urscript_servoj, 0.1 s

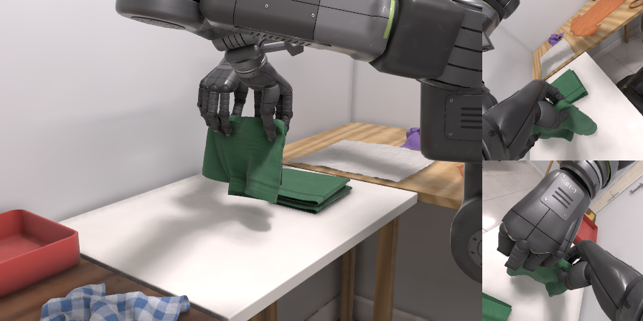R joints 100 27 -97 93 -69 52 153, 463 14 179, 0 -1 -100, 6 100 -1, 4, tips 17 41 122, 21 60 125, 4 60 124, -13 56 122, -28 58 109. L joints 109 37 -107 116 112 -43 -25, 365 19 178, 1 0 -100, 6 100 0, 6, tips 15 -40 123, 21 -61 125, 4 -60 125, -12 -57 122, -27 -57 110. Torso joints 268. Base. Camera -96 897 408, 50 -82 -27, -86 -52 -1
servoj([1.7381, 0.4792, -1.6879, 1.6299, -1.2069, 0.9086, 2.6687]) # right
rq_move(246) # right
set_thumb([0.017, 0.041, 0.122]) # right
set_index([0.021, 0.060, 0.125]) # right
set_middle([0.004, 0.060, 0.124]) # right
set_ring([-0.013, 0.056, 0.122]) # right
set_little([-0.028, 0.058, 0.109]) # right
servoj([1.9002, 0.6478, -1.8617, 2.0213, 1.9629, -0.7573, -0.4340]) # left
rq_move(240) # left
set_thumb([0.015, -0.040, 0.123]) # left
set_index([0.021, -0.061, 0.125]) # left
set_middle([0.004, -0.060, 0.125]) # left
set_ring([-0.012, -0.057, 0.122]) # left
set_little([-0.027, -0.057, 0.110]) # left
set_torso([0.268])
set_base([0.000, 0.000, 0.0000])

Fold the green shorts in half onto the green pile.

servoj([1.7377, 0.5155, -1.6910, 1.6768, -1.2137, 0.9028, 2.6691]) # right
rq_move(255) # right
set_thumb([0.018, 0.060, 0.114]) # right
set_index([0.020, 0.048, 0.121]) # right
set_middle([0.005, 0.055, 0.122]) # right
set_ring([-0.012, 0.056, 0.122]) # right
servoj([1.9153, 0.6219, -1.8803, 2.0452, 1.9322, -0.7228, -0.3720]) # left
rq_move(255) # left
set_thumb([0.018, -0.061, 0.114]) # left
set_index([0.020, -0.047, 0.120]) # left
set_middle([0.004, -0.054, 0.123]) # left
set_ring([-0.012, -0.055, 0.121]) # left
set_little([-0.027, -0.058, 0.110]) # left
set_base([0.000, 0.000, 0.0003])
